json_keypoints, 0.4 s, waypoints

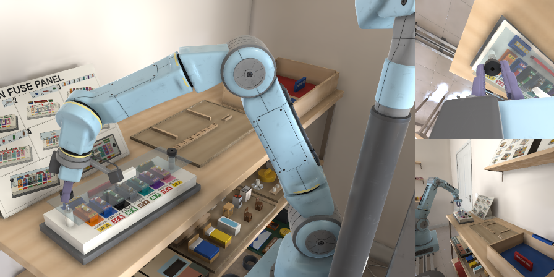R 494 337 139, 19 18 -96, 69 -73 0, 25. Base. Camera -158 765 677, 50 -73 -47, -81 -59 5
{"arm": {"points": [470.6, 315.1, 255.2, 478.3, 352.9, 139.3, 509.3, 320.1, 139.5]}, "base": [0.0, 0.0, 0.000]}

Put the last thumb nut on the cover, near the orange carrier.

{"arm": {"points": [471.2, 315.2, 245.2, 487.6, 343.9, 129.4, 501.3, 329.4, 129.5]}, "base": [0.0, -0.3, 0.000]}
